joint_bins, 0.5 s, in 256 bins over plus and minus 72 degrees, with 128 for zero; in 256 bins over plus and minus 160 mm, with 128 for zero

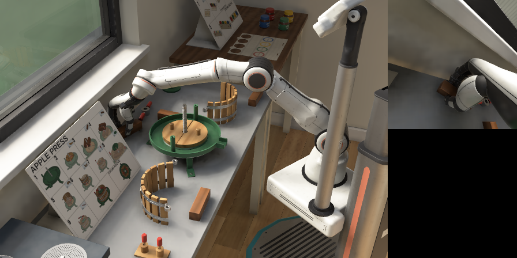R joints -42 45 60 -38 51 29, 696 511 33, 0 0 -100, 97 23 0, 31, tips 22 41 176, 33 94 177, 9 93 177, -14 57 88, -30 56 79. Torso joints 316. Base. Camera -811 1271 1148, 67 -50 -56, -60 -80 0

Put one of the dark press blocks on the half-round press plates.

128 127 125 128 133 124 31 128 128 128 129 127 128 128 128 128 127 129 124 127 129 125 128 128 128 128
